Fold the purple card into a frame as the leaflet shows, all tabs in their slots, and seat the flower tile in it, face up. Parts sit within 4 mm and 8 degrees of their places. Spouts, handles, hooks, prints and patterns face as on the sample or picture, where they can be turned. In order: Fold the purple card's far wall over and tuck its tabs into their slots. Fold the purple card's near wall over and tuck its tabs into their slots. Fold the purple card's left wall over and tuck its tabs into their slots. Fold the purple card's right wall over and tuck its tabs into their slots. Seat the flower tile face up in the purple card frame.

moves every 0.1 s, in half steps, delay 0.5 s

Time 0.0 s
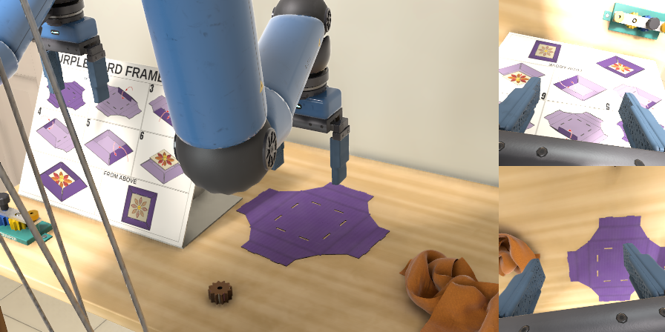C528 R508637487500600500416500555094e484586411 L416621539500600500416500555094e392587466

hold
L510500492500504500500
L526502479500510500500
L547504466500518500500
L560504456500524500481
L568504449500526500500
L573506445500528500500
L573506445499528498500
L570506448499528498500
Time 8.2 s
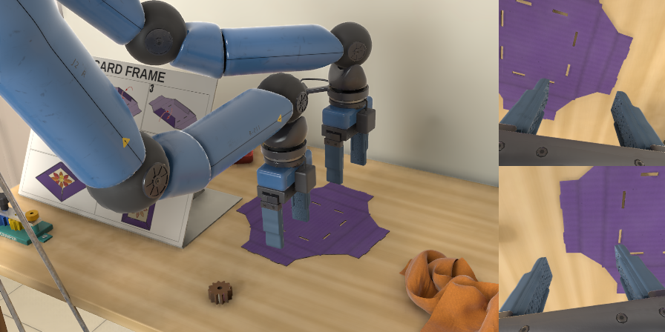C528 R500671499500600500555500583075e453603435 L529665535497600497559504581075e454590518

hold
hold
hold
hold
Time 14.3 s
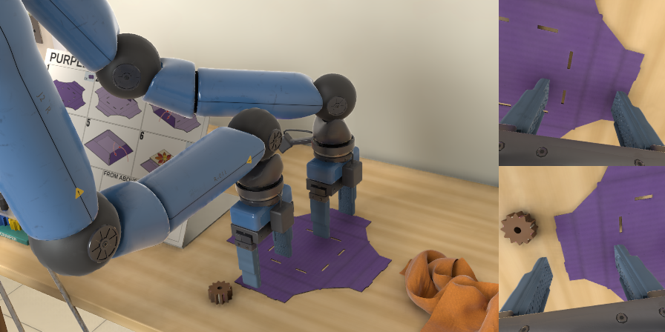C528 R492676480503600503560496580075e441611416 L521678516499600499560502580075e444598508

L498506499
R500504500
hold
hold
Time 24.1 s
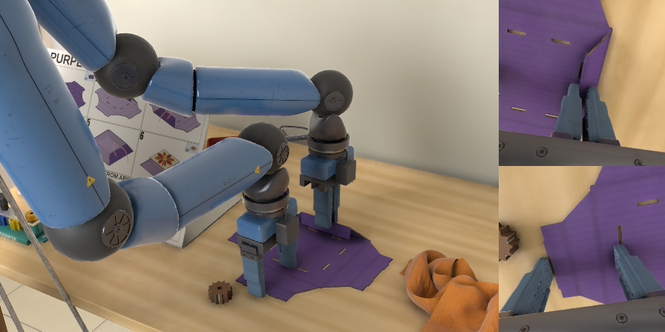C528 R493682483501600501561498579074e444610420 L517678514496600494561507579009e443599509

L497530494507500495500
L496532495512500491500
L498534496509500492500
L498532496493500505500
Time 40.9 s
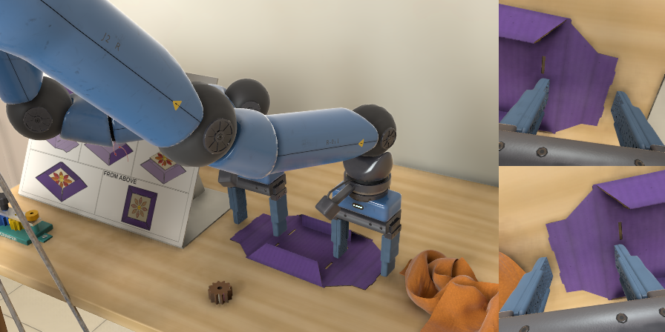C528 R529680487497600502421496561075e474592438 L489680518503600498421503561075e409612506

R495512504498498496500 L507502495
L510502494
L511502493
L511494493
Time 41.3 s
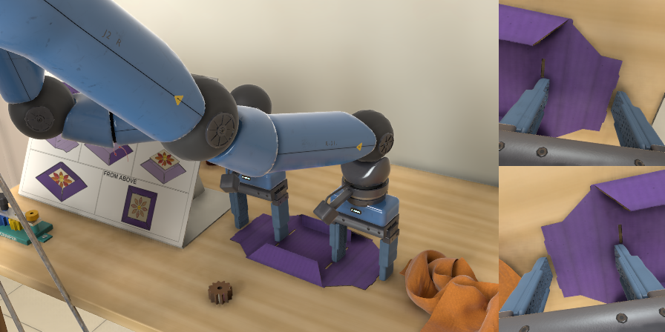C528 R529682488497600502421497561075e475591439 L489682518503600499421503561075e410612506

L510488494497500498500
L502490501
L494498506
L494506506
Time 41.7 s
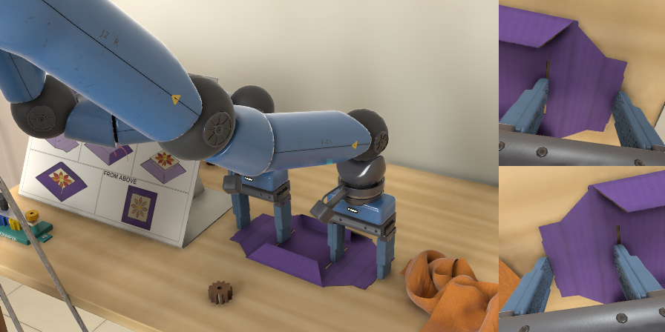C528 R528682488499600501421499561074e474591440 L490682517502600499421502561076e411611506

L498512503
L506510497
L515502490
L514496492
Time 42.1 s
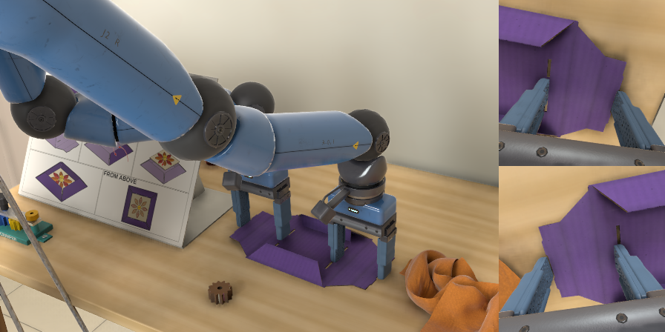C528 R528682488499600501420498560074e474591440 L490681517502600498421503561075e411612506

L513490494
L515484495
L516482493
L517484491
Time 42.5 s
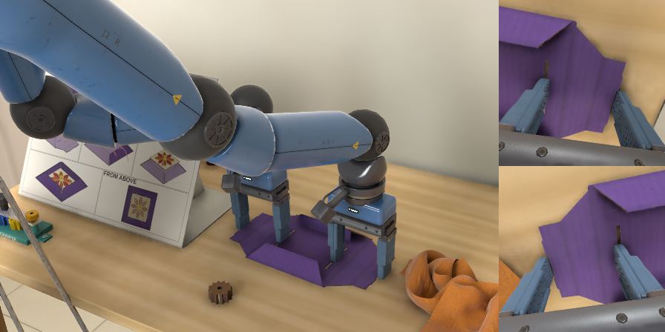C528 R528682488499600501420498560074e474591440 L490682517502600498421503561076e410612506

L520486489
L521488487
L520492489
L519498488
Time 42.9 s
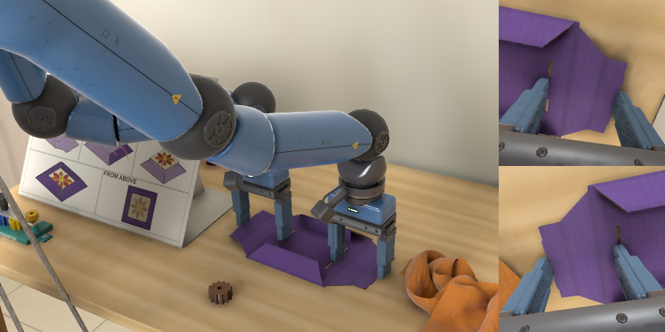C528 R528682488499600501420498560074e474591440 L490680517501600499421502561077e411612506

L519502488
L518508489
L515512490
L512514491
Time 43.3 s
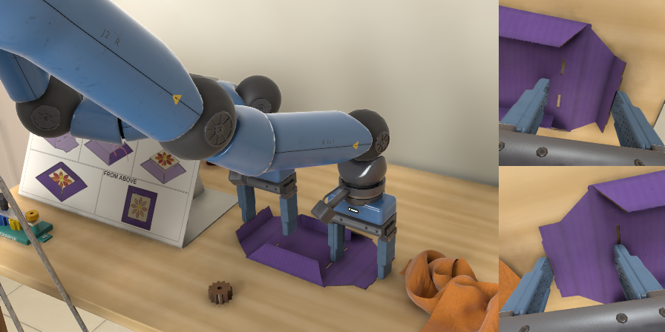C528 R528682488499600501420498560074e474591440 L493677515502600498421503561075e413611506

L506514497500500500461
L482504515
L461494533
L461496533498500499500
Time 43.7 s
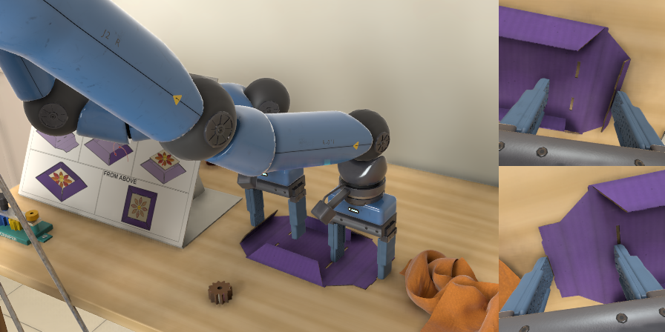C528 R528682488499600501420498560074e474591440 L497678512503600498421503561075e416611505

L474502522497500498500
L487510511498500496500
L497514505498500496500
L501510503
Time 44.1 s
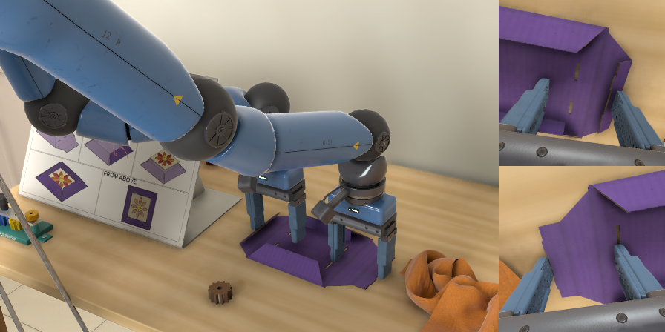C528 R528682488499600501420498560074e474591440 L495679513503600498421503561073e416611506

hold
hold
hold
hold
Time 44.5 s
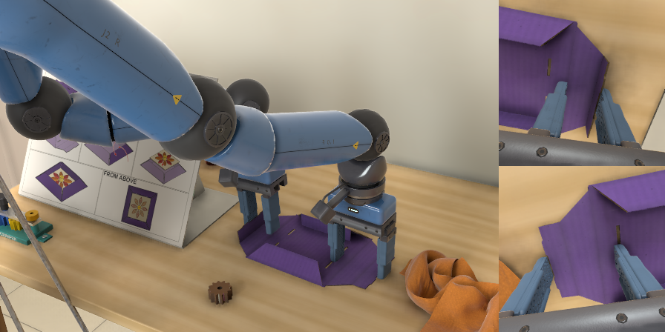C528 R528682488499600501420498560074e474591440 L490680517505600496421506561036e409612506

L502502501
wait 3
L502506501
L503508499500498500500
L507506495
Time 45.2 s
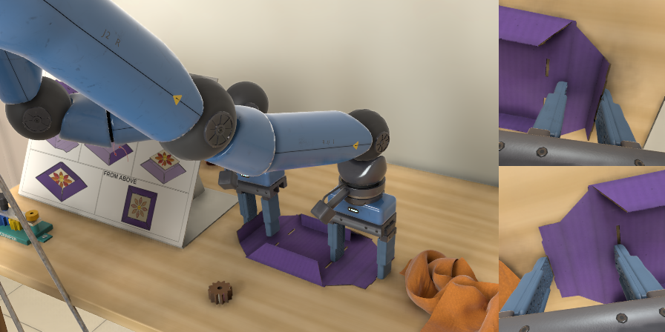C528 R528682488499600501420498561074e474591440 L490681518505600496421507561036e409612506

L511500493
L510496494
L506490497
L509484496
L510480494
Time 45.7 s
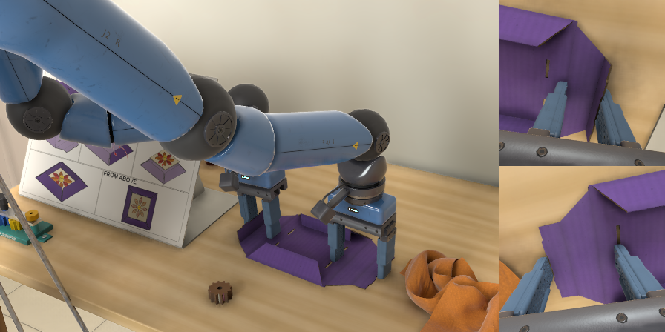C528 R528682489499600501420498561074e474591440 L490682517505600496420507560036e409612506

L514476492498500496500
L519476488496500495496
L523480483492500491500
L527486481489500487500
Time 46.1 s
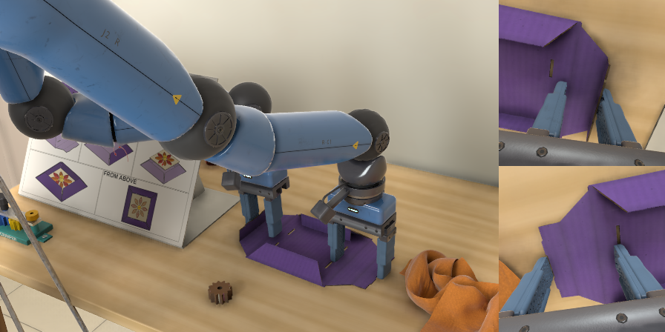C528 R528682489499600501420498560074e474591440 L491681517505600497420506560037e410612506

L529494482487500483496
L526504483487500483496
L522514485488500484496
L518520489490500485496
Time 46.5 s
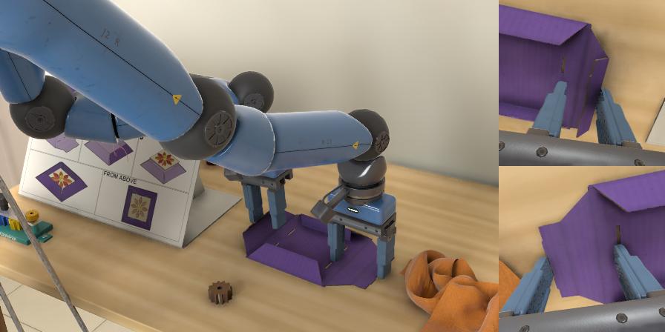C528 R528682489499600501420498560074e474591440 L493676515507600495420508560037e410612506

L506518497495500493496
L500512500498500499496
L502504501500500500496
L502502501500500500496
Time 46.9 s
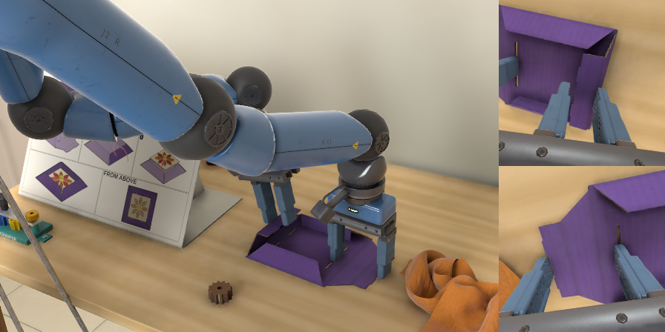C528 R528682488499600502420498561074e474591440 L498674511518598486422522559027e410612506

L494502506
L489504512
L487508511
L491508508
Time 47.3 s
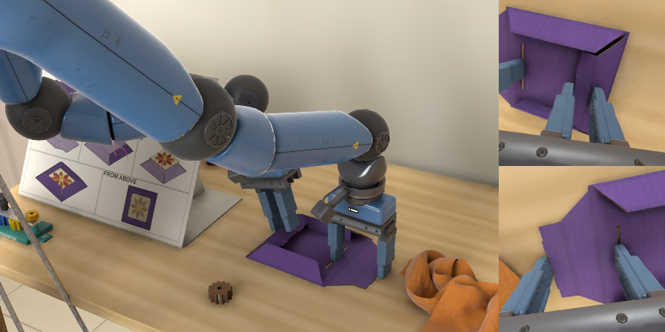C528 R528682488499600501420498561074e474591440 L500676510522596483423528558019e409612506

L494506506
hold
hold
L502502501500500500496
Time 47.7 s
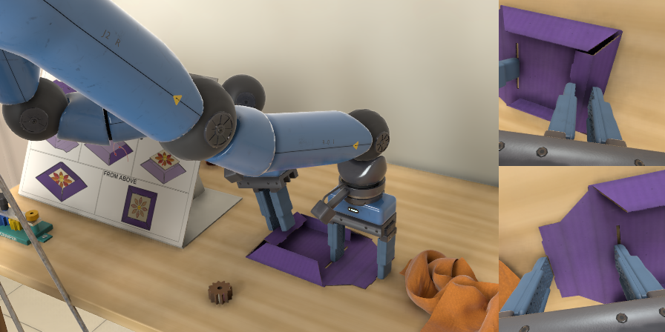C528 R528682488499600501420498561074e474591440 L498677511522596483423528558017e407612506

hold
hold
hold
hold
